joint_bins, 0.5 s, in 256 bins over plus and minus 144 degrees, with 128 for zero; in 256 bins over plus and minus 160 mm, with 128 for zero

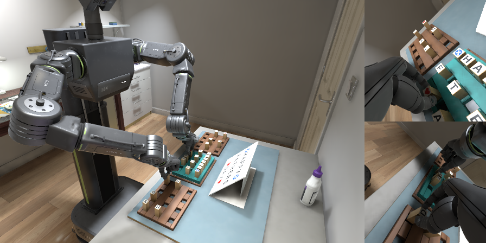R joints 79 49 -108 95 116 -41 -63, 468 -146 62, 0 0 -100, 0 100 0, 3, tips 13 28 104, 13 51 104, 6 37 54, -8 35 48, -18 34 44. L joints 96 -10 -139 76 104 -81 168, 475 41 56, 0 0 -100, 1 -100 0, 7, tips 13 -25 104, 14 -51 105, 6 -37 53, -8 -35 47, -18 -34 43. Torso joints 683. Base. Camera 791 -657 588, -41 79 -45, 89 46 1

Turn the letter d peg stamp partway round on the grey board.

138 131 118 139 108 140 167 0 128 128 128 128 128 128 128 129 127 128 129 127 128 129 127 131 130 129 131 128 127 128 69 128 136 128 127 119 128 128 128 133 128 128 130 128 129 131 129 128 128 128
